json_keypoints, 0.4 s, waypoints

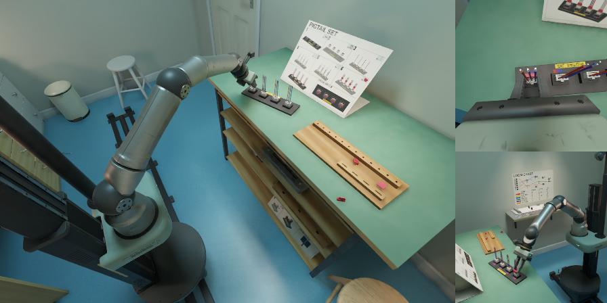R 768 334 60, 57 19 -80, 32 -95 0, 24. Base. Camera 224 -467 697, 26 58 -77, 87 -49 -8
{"arm": {"points": [699.5, 310.5, 155.3, 761.3, 354.6, 59.8, 775.5, 312.6, 59.9]}, "base": [0.0, 0.0, 0.000]}

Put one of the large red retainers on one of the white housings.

{"arm": {"points": [696.5, 309.6, 150.0, 761.9, 341.0, 53.9, 768.2, 322.0, 54.0]}, "base": [0.0, -0.1, 0.000]}
